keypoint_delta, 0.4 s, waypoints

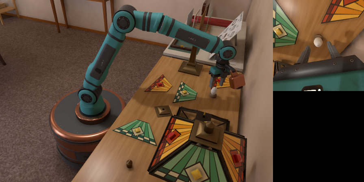R 476 723 978, 0 100 0, 96 0 29, 58. Base. Camera 809, 1 62 78, 100 -1 0

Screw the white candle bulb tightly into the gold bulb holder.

R500548499499499500499499500 B500500500
